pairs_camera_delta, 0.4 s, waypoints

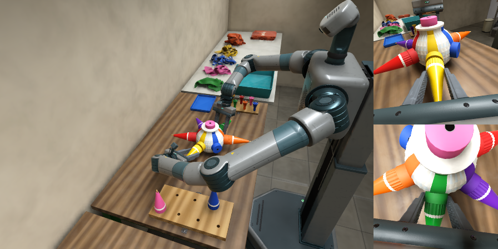R 199 38 1396, -13 90 42, -73 -37 57, 55. L 35 153 1247, 62 -9 78, 75 35 -56, 45. Base. Camera 930, -5 -81 -59

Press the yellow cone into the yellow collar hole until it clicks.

R: position x=-1 y=-2 z=+2 rotation rx=+0.2 ry=+0.7 rz=+0.2 grip=-6 | L: position x=+8 y=-6 z=+7 rotation rx=-0.1 ry=+0.7 rz=+0.6 grip=-2 | base forward=+0 left=+0 turn_left=-0.1
